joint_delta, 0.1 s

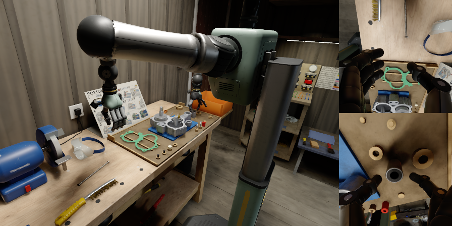R joints 91 60 -123 104 -59 -7 -124, 447 -370 80, -1 0 -100, -26 -97 1, 51, tips 0 -35 145, 23 102 129, 0 34 147, -23 102 129. L joints 112 66 -121 114 -77 4 -44, 451 370 232, -1 0 -100, 100 -1 -1, 42, tips 0 31 144, 23 -30 146, 0 -29 146, -23 -29 146. Torso joints 921. Base. Camera -198 833 632, 54 -74 -40, -80 -60 4

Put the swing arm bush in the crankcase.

R485495498490515494495501t500500500i500500500m500500500r500500500 L500501500501500500500501t500501500i500500500m500500500r500500500 B500500500
